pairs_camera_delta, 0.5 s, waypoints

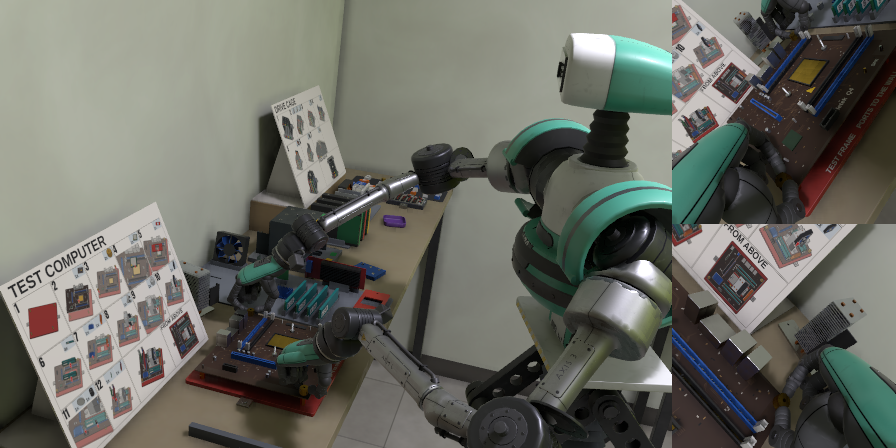R -181 192 1475, -12 93 34, -99 -12 -3, 2, tips 17 35 106, 18 60 108, 7 45 63, -10 43 56, -22 41 51. L -59 299 1221, -11 92 36, 76 32 -57, 3, tips 23 -35 107, 18 -60 108, 6 -45 63, -10 -43 55, -22 -42 50. Base. Camera 1565, 10 -93 -35

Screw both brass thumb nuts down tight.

R: position x=+0 y=+2 z=-3 grip=+6 thumb thumb_x=+0 thumb_y=-5 thumb_z=+1 index index_x=-1 index_y=+4 index_z=+0 middle middle_x=+0 middle_y=+0 middle_z=+1 ring ring_x=+0 ring_y=+0 ring_z=+0 little little_x=+0 little_y=+0 little_z=+0 | L: position x=+0 y=+1 z=-1 rotation rx=+0.1 ry=-0.2 rz=+0.0 grip=+5 thumb thumb_x=+0 thumb_y=+4 thumb_z=+1 index index_x=-1 index_y=-3 index_z=+0 middle middle_x=+0 middle_y=+1 middle_z=+1 ring ring_x=+0 ring_y=+0 ring_z=+0 little little_x=+1 little_y=+1 little_z=+1 | base forward=+0 left=+0 turn_left=+0.0
